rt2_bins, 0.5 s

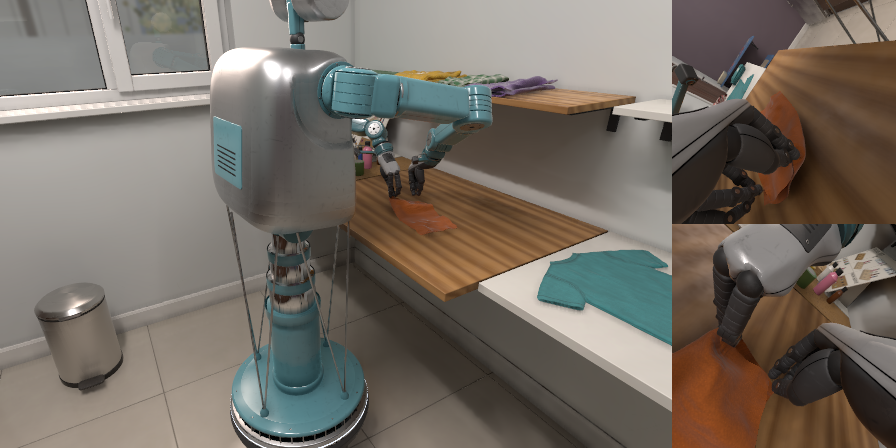R 500 -13 824, 1 -4 -100, 28 96 -3, 0, tips 13 41 123, 24 53 126, 2 54 127. L 418 22 828, 9 -12 -99, 28 96 -9, 0, tips 12 -49 122, 22 -47 124, 4 -49 126. Base. Camera -500 -982 1328, 51 75 -41, 82 -57 -2

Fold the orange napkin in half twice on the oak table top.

0 130 131 131 128 128 128 153 129 118 128 127 138 127 129 138 127 132 133 120 128 128 128 255 128 128 128 128 128 128 128 128 128 128 128 128
